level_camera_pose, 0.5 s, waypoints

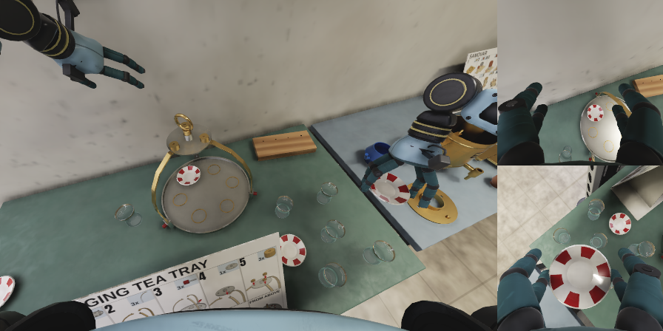R 342 387 225, -14 91 -40, -94 0 33, 108, tips 19 -62 131, 19 62 131, -19 53 133, -19 -53 133. L -331 225 452, -1 76 64, 100 1 0, 108, tips 18 62 131, 19 -62 131, -19 -59 131, -19 59 132. Base. Head 0 52. Camera 635, 0 79 61, 100 0 0
R586597306486591460406500533108t500500500i500500500m500500500r500500500 L417556363499576564600501500108t500500500i500500500m500500500r500500500 B500500500 E500500

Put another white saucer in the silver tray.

R586597306485591460406500535108m500484502r500516502 L417557363499576564600500500107 B501492546
